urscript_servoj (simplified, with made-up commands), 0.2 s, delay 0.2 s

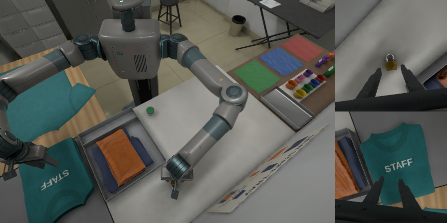R joints 91 49 -77 92 -89 103 -144, 644 -342 969, 0 0 -100, 12 -99 0, 46. L joints 98 32 -106 82 -82 79 -133, 698 215 861, 0 0 -100, -3 -100 0, 60. Torso joints 625. Base. Camera 833 168 1715, -52 2 -85, 2 100 1
right: servoj([1.5838, 0.8529, -1.3422, 1.5992, -1.5584, 1.8023, -2.5181])
right: rq_move(163)
left: servoj([1.7082, 0.5602, -1.8572, 1.4305, -1.4277, 1.3730, -2.3296])
left: rq_move(135)
set_torso([0.625])
set_base([0.000, 0.000, 0.0000])

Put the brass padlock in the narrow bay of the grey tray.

left: servoj([1.6746, 0.5533, -1.8637, 1.4184, -1.4480, 1.3472, -2.3400])
set_base([0.000, 0.000, -0.0003])
